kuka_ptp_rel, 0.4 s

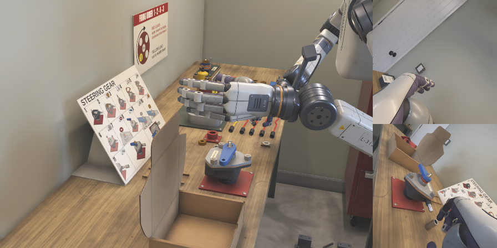R joints 18 64 -75 124 -19 -22 53, 348 -135 120, 30 16 -94, 55 78 31, 26, tips 16 18 107, 16 75 108, 6 44 74, -10 40 66, -21 39 60. L joints -33 18 49 135 54 -24 75, 399 466 458, 91 -40 3, -40 -91 -9, 96, tips 15 12 123, 21 -106 124, 4 -106 125, -13 -107 122, -28 -104 102. Torso joints 928. Base. Camera 199 1282 725, 25 -88 -39, -96 -29 2

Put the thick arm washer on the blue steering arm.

R: PTP_REL {A1 28.37, A2 2.04, A3 -28.98, A4 -6.11, A5 26.85, A6 9.40, A7 -21.47}
R: GRIP(26.6)
L: PTP_REL {A1 -0.11, A2 -0.03, A3 0.06, A4 0.08, A5 0.07, A6 0.05, A7 -0.01}
